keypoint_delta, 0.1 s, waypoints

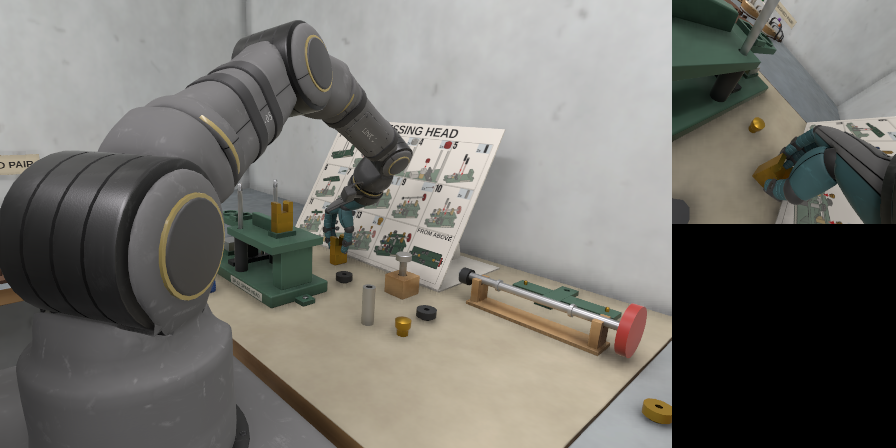R 13 260 830, 0 100 0, -62 0 78, 21, tips 13 23 105, 18 57 106, 4 56 106. Base. Camera 1117, 1 25 97, 100 -3 0

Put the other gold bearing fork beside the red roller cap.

R500499500487501517514501484t500506500i500494500m500495500 B500500500
